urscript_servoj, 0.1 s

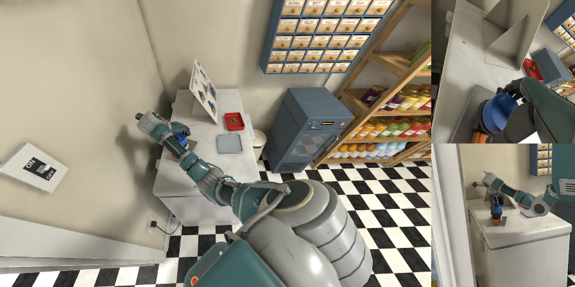R joints 36 3 -12 82 -29 -108 69, 612 -217 98, 0 0 -100, 31 -95 0, 87, tips 15 -4 124, 21 97 125, 4 98 125, -12 99 121, -27 95 107. Torso joints 784. Base. Head -40 50. Camera 113 -52 651, 49 -41 -77, -64 -77 0
servoj([0.6202, 0.0558, -0.2015, 1.4370, -0.4990, -1.8765, 1.2003])
rq_move(24)
set_thumb([0.015, -0.004, 0.124])
set_index([0.021, 0.097, 0.125])
set_middle([0.004, 0.098, 0.125])
set_ring([-0.012, 0.099, 0.121])
set_little([-0.027, 0.095, 0.107])
set_torso([0.784])
set_base([0.000, 0.000, 0.0000])
set_head([-0.6984, 0.8768])

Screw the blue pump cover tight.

servoj([0.5154, 0.2250, -0.2546, 1.6426, -0.1720, -1.6805, 0.8325])
set_ring([-0.013, 0.098, 0.121])
set_little([-0.028, 0.098, 0.106])
set_base([0.000, 0.000, 0.0003])
